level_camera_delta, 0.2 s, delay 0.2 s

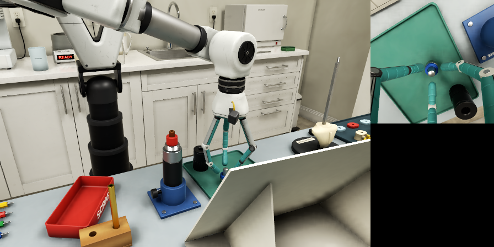R 104 378 589, 0 100 0, -83 0 56, 34, tips 0 -23 199, 21 12 199, -20 12 199. Base. Camera 432, 0 40 92, 100 0 0

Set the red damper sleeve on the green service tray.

R471400487500500500503t500499501i500500500m498501500 B500500500
